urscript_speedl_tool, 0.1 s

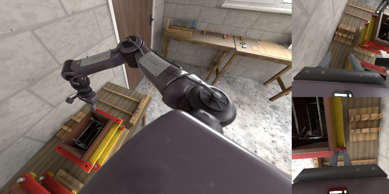R -343 552 324, -7 99 -15, -91 0 41, 17. L -672 394 5, 8 87 49, 99 0 -17, 60. Base. Camera 809, 0 80 60, 100 0 0

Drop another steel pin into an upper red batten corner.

speedl(in_tool([0.001, -0.003, 0.013, 0.00, 0.00, 0.00]), a=5) # right
rq_move(255) # right
speedl(in_tool([0.000, 0.000, 0.000, 0.00, 0.00, 0.00]), a=5) # left
rq_move(115) # left
set_base([0.000, 0.000, 0.00])
